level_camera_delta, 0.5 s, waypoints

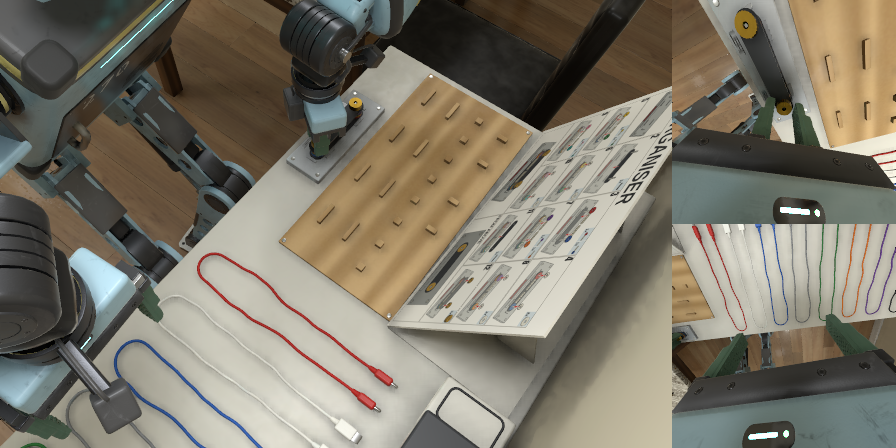R -189 541 141, 1 100 1, -53 1 -85, 110. L -9 769 544, 0 100 0, 29 0 -96, 26. Base. Camera 813, 2 89 46, 100 -2 0

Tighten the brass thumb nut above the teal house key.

R500500500 L500500500500478500485 B500500500
